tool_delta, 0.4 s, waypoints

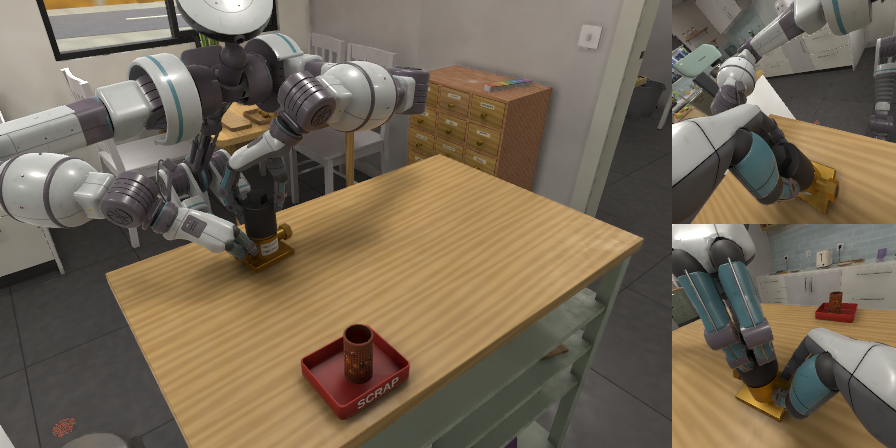R -214 569 840, 38 76 52, 80 0 -60, 6, tips 25 40 152, 23 79 154, 9 55 79. L -177 476 872, -1 100 0, 100 1 0, 59, tips 22 -18 153, 30 -99 155, 5 -96 155. Camera 1463, -1 52 85, 100 3 0

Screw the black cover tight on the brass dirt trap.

R499493499507500491494t501530487i507465485m500500501 L506490500500500500485t502460490i499530494m501517496
